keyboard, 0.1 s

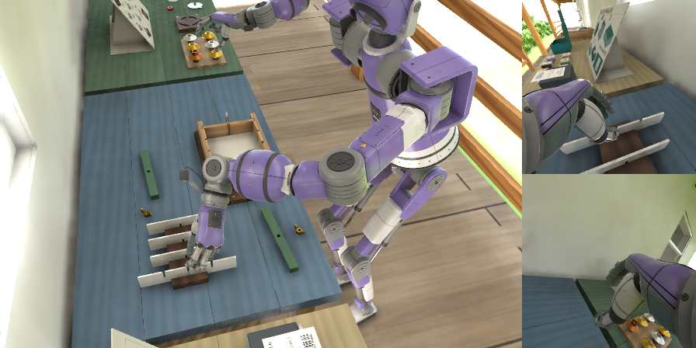R -185 723 1438, -56 83 2, -75 -52 41, 67, tips 15 6 124, 23 88 125, 6 88 125, -10 40 66. L -171 878 640, -45 88 -12, -25 1 97, 26, tips 15 -26 124, 24 -67 126, 6 -67 125, -10 -40 66. Base. Camera 946, 0 69 73, 100 0 0

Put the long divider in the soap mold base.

L> a2 f7 x9 thumb 0 -3 0 index 0 3 0 middle 0 2 0
